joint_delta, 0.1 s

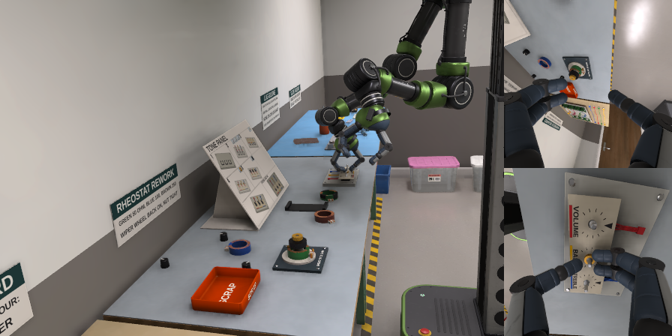R joints -32 25 45 12 -108 19, 440 33 31, 0 0 -100, 97 24 0, 13, tips 0 -16 130, 12 14 130, -12 14 131. L joints 42 -3 115 -37 -106 -56, 345 558 229, 31 39 -87, -94 24 -23, 56, tips 0 37 134, 12 -36 136, -12 -36 136. Torso joints 836. Base. Camera 227 1777 572, 32 -91 -28, -95 -30 -9

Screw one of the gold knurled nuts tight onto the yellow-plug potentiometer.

R489512474459501439499t500499500i500500500m500500500 L500499501500500500499t500499500i500500500m500500500 B500500500
